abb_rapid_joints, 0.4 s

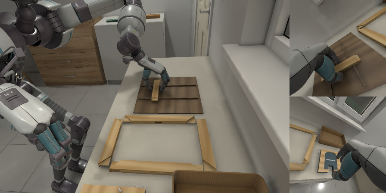R joints 89 94 -39 130 -108 76 -127, 586 -465 225, 0 0 -100, 97 -25 0, 54, tips 21 21 153, 30 95 155, 6 96 155. L joints 143 45 -121 127 49 -73 104, 675 131 37, 0 1 -100, -98 -18 0, 38, tips 21 -29 153, 30 -87 154, 6 -87 155. Torso joints 291. Camera 902 -680 548, -28 78 -55, 96 28 -9
T_ROB_R: MoveAbsJ [89.3,94.5,-39.4,129.5,-107.9,76.3,-127.2], vmax, fine, tool0;
T_ROB_R: g_MoveTo 54.4;
T_ROB_R: Set_thumb [21.4,20.5,153.4];
T_ROB_R: Set_index [29.7,95.0,154.9];
T_ROB_R: Set_middle [5.9,95.7,154.5];
T_ROB_L: MoveAbsJ [142.7,44.6,-121.0,127.3,49.2,-72.9,103.7], vmax, fine, tool0;
T_ROB_L: g_MoveTo 38.1;
T_ROB_L: Set_thumb [21.4,-28.8,152.8];
T_ROB_L: Set_index [29.7,-87.3,154.3];
T_ROB_L: Set_middle [5.8,-87.3,154.6];
Set_torso [291.3];

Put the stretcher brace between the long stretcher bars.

T_ROB_R: g_MoveTo 54.3;
T_ROB_R: Set_thumb [21.6,19.9,153.4];
T_ROB_R: Set_index [29.7,94.4,154.9];
T_ROB_R: Set_middle [5.9,95.8,154.5];
T_ROB_L: g_MoveTo 29.2;
T_ROB_L: Set_thumb [21.4,-32.7,152.8];
T_ROB_L: Set_index [29.7,-83.4,154.3];
T_ROB_L: Set_middle [5.8,-81.2,154.6];
